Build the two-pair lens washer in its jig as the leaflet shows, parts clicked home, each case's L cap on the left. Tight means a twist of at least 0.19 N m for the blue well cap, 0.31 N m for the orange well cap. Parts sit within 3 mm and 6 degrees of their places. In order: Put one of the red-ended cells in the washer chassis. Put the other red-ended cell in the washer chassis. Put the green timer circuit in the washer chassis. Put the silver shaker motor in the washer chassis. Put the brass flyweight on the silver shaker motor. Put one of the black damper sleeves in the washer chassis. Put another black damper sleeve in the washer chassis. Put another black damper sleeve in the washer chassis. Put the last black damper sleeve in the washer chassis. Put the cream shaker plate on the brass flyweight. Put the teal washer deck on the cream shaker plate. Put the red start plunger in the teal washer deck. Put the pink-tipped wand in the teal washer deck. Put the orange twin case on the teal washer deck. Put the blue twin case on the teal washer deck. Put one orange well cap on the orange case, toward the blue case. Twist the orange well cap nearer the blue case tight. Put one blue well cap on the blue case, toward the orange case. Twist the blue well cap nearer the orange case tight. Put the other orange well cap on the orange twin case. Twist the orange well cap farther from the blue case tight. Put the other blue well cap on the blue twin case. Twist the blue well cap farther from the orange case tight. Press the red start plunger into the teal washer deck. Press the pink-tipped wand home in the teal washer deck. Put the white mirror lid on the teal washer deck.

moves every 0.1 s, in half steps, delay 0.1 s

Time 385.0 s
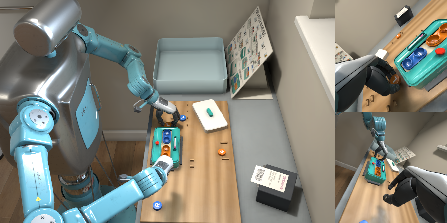C543 R488732421502597525546477586009t515529624i515564625m506544574e421682346 L490747502500600500400500507024t515473624i524433625m506435625e448712574

L498444443500544500500e542474479
L497480408500572500500
L498498393498584501500
L498500393498584501500
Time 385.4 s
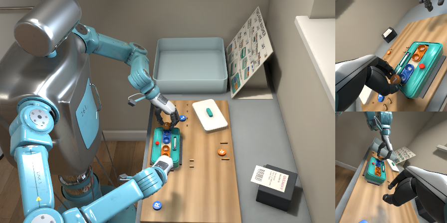C543 R488732421502597525546477586009t515529624i515564625m506544574e421682346 L490740485500600501413499550024t515473624i524433625m506435625e457708568

L499500405498576501500
L499502419498564501500
L499510445497544499500
L498516468499526498500
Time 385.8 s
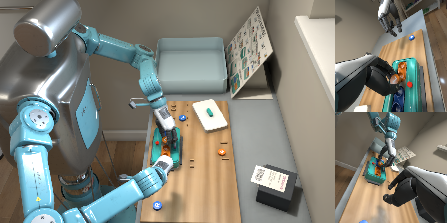C543 R488732421502597525546477586009t515529624i515564625m506544574e421682346 L490740468500600500445499583024t515473624i524433625m506435625e464705559

R500500500 L498512487500512500500
hold
hold
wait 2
L502506499496500501500
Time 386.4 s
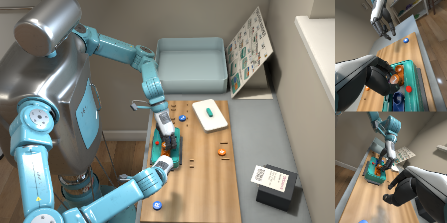C543 R488732421502597525546477586009t515529624i515564625m506544574e421682346 L489742466500600501449499586024t515473624i524433625m506435625e464705558

L501512497491500501500
L499516498
L500514500
L500510500
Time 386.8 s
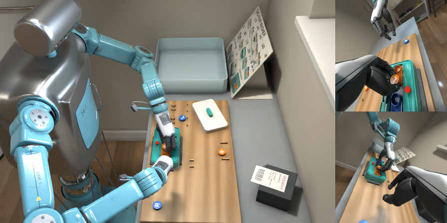C543 R488732421502597525546477586009t515529624i515564625m506544574e421682346 L489744466499600497449503586024t515473624i524433625m506436625e462707559

Lt502485496m500505499
hold
hold
L500504500500536500500
L502504499500572500500
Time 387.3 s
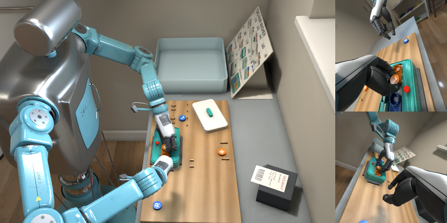C543 R488732421502597525546477586009t515529624i515564625m506544574e421682346 L489745466499600497452503588024t515473624i524433625m506436625e463705559

L502502499500586500500
L501502497500586500500
L501502497500586500500
L501502497501588502500
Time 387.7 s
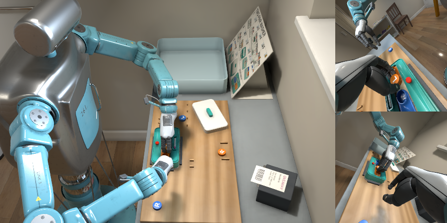C543 R488732421502597525546477586009t515529624i515564625m506544574e421682346 L490745465498600498512503599023t515473624i524433625m506436625e469699554

L499502498501590502500
L499502498500588500500
L499502498500588500500
L499502498500582500500t500489497i499507498m500503499
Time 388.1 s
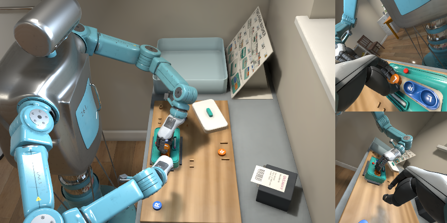C543 R488732421502597525546477586009t515529624i515564625m506544574e421682346 L490745465497600499569503573023t517472624i524432625m506437625e473695538

L496502498500554500500t497497499i500503499m501500500
Lt496502500i500501500m501496501
Lt496503501i500501500m501493502
L498500504t497503500i500499500m500495501
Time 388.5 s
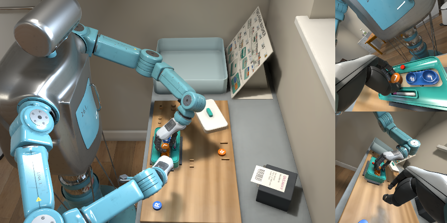C543 R488732421502597525546477586009t515529624i515564625m506544574e421682346 L489745465497600500588503548024t518473624i524430626m506437625e474693530

L499492503501500497500t498504500i500498500m500496500
L499484506500492493500
L498484504500456493500t499504500
L499492503499418498500t500502500m500498500e491514588
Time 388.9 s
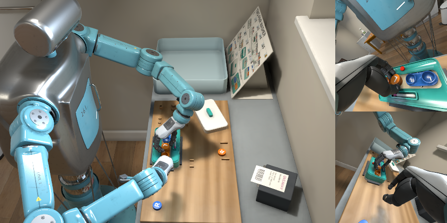C543 R488732421502597525546477586009t515529624i515564625m506544574e421682346 L489742465500600500584500554031t516476624i524429626m506432625e474693537

L501498502498402501500t500500501m500497500
L500498500498398501500i500501499
L497500499498398501500
L497500499499398503500
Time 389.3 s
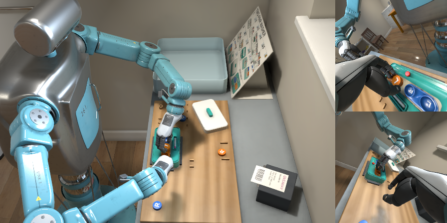C543 R488732421502597525546477586009t515529624i515564625m506544574e421682346 L489742466501600500528500596032t515477625i524429625m506430625e470696555

L497500499499398503500
L499500498498404501500i500500501
L500506500497434499500
L502512499499470498500
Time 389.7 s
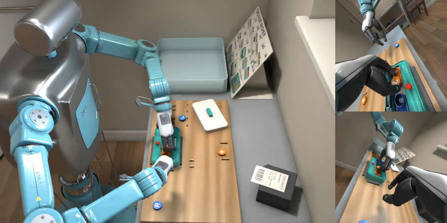C543 R488732421502597525546477586009t515529624i515564625m506544574e421682346 L488742466500600500460500591032t516477625i524429625m506429625e466701559

L503514501
L500510500501498502500t500496500i500504500m501502501
L501510502t500499500i500506500m501504501
Lm500505500
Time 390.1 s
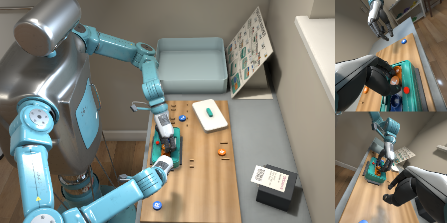C543 R488732421502597525546477586009t515529624i515564625m506544574e421682346 L489743465500600499452501588031t515476625i524431626m506430626e465702559

L499510503503500501500i500507499m500506499
L498510504503508501500i500508499m500506499
L498512504503542501500m500505500
L501512504503580501500i499502499m500502500
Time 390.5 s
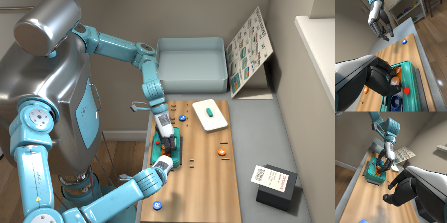C543 R488732421502597525546477586009t515529624i515564625m506544574e421682346 L488744465500600499458501591027t515478625i524436626m507436625e466701559

L502504503503596501500t500492498i499501499m500502499
L502502503502598499500t499486497i499504499m500505498
L501502502500600500500t500482496i499509498m499507497
L503502501501604502500m499508497
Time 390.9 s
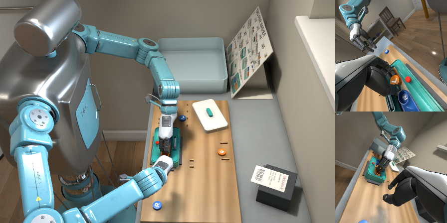C543 R488732421502597525546477586009t515529624i515564625m506544574e421682346 L489745466501600500525500597025t516475624i524435626m507436625e471695552

L503502501500606500500i498510497
L502502499500606500500t499487496i498509497m500507497
L500502500500576500500t499494499i499504499m500502499
Lt499500500i501500500m500499500
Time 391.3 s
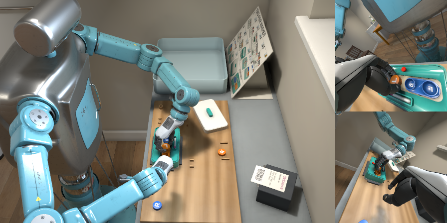C543 R488732421502597525546477586009t515529624i515564625m506544574e421682346 L489745465500600499584500554024t517475625i524436625m506438625e475691534

L503500501502508499500t499500500i501498500m500498500
Lt499501500i500498500m500498500
L503496501t499503500i500498500m500498500
L501488502500496500500t498505500i500497500m500497500
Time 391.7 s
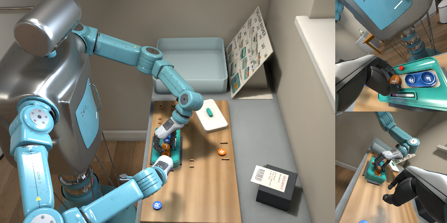C543 R488732421502597525546477586009t515529624i515564625m506544574e421682346 L489744465500600500588500547027t518475625i525433626m505434625e475691533

L501484502500466500500t498506500i500497500m500497500e502496539
L500490500500426500500t498505500e496504577
L498496501500404500500t499501500i500498500m500498500
L498498501498398501500t499497500i499499500m501498500
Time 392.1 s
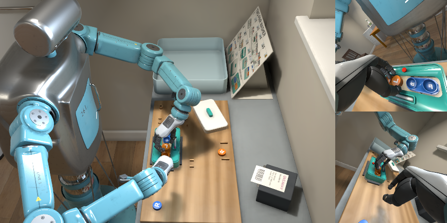C543 R488732421502597525546477586009t515529624i515564625m506544574e421682346 L489742466501600500566499575035t516481625i525429626m505431625e474692546

L498500501498400501500
L497500499498402501500e478516558
L497500499498402501500e474532537
L499498498498402501500
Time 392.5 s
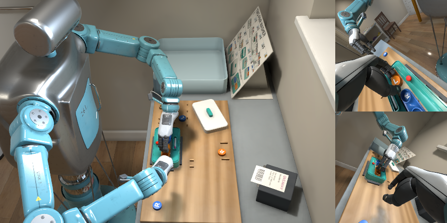C543 R488732421502597525546477586009t515529624i515564625m506544574e421682346 L489742466501600500498500600033t516478625i524429626m506430625e469696559

L502502499498422501500
L502510499498456501500
L502516499500482500500
L500514500
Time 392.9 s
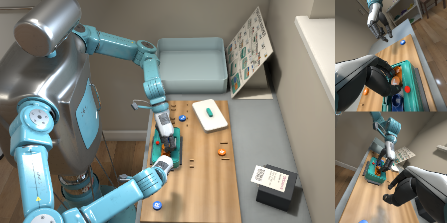C543 R488732421502597525546477586009t515529624i515564625m506544574e421682346 L489743465500600499453501588033t516478625i524429626m506430625e466701559

Lt500495500i500505500m500505500
hold
Lt499499500i500505500m500505500
Li500507499m500505500
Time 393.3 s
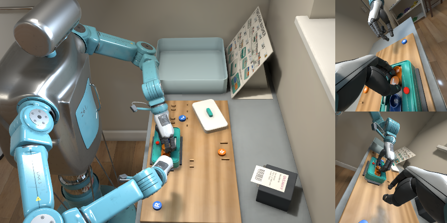C543 R488732421502597525546477586009t515529624i515564625m506544574e421682346 L489743465501600498452502588029t516476625i524430626m506434625e466701559

L499512503503524501500m500505500
L499512503504564502500i500507499m500501500
L499512506506590501500t500497500i500501500
L502506503502598499500t500491499i499501500m500503499
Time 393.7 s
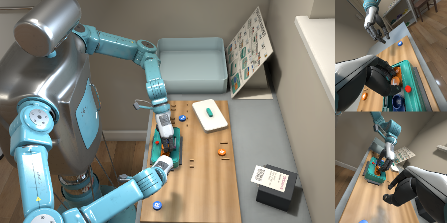C543 R488732421502597525546477586009t515529624i515564625m506544574e421682346 L489744465500600500480500598027t515478625i524435625m506436626e469696559

L501502502500598500500t500490498i499503499m500506498
R500500500 L500500500501602502500t500489498i499506499m500508498
L502500499500606500500t500489497i499508498
L500502500500606500500t499488497
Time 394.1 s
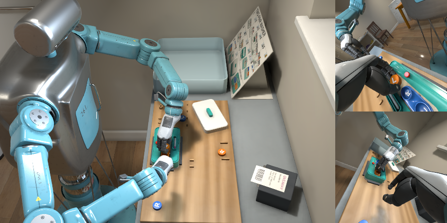C543 R488732421502597525546477586009t515529624i515564625m506544574e421682346 L489745465500600500552500586024t517475625i524434626m506437625e474693545

L499502503500594500500t498492498i500505498m500504498
L498502504502556499500t498499500i500502500m500498500
Lt498503501i500501500m501495501
L500502507t499503501i500499500m500496501
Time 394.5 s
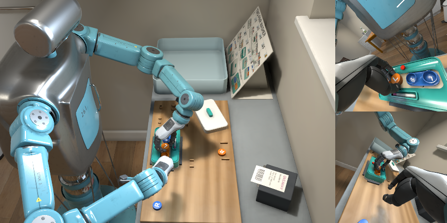C543 R488732421502597525546477586009t515529624i515564625m506544574e421682346 L489744465500600499588501548023t517474624i524432626m506439625e475691533

Lt500504500m500496500
L502502503502500499500t501505500i500498500m500496500
Lt501507500i500497500m500495500
Lt501508500i500496500m500497500
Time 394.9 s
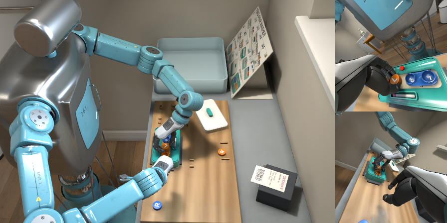C543 R488732421502597525546477586009t515529624i515564625m506544574e421682346 L489744465499600499588501547028t515475624i524431626m506434625e475691533

L504502502t502508501i500496500
Lt502509501
Lt502510501
L505496504t502510501e503490505
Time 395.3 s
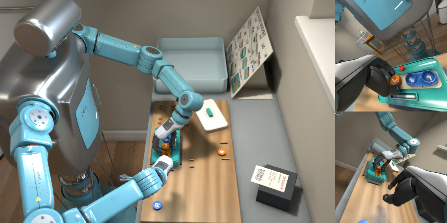C543 R488732421502597525546477586009t515529624i515564625m506544574e421682346 L488744465499600499588501547032t516476624i524427626m506432625e475691532

L505488504502496499500t502511501i500501500
L505486504502468499500
L503492501501430497500t499508500
L502498503501404497500
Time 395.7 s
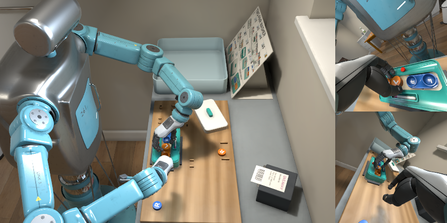C543 R488732421502597525546477586009t515529624i515564625m506544574e421682346 L489742465500600500580500560039t518483625i524428626m506431625e475690540

L501498502500396500500t498500500m500499500e484508595
L500498500498396501500t498492500m500498500
L499498498497398499500t498491500i500501500e475522563
L497500499497400499500e461554538
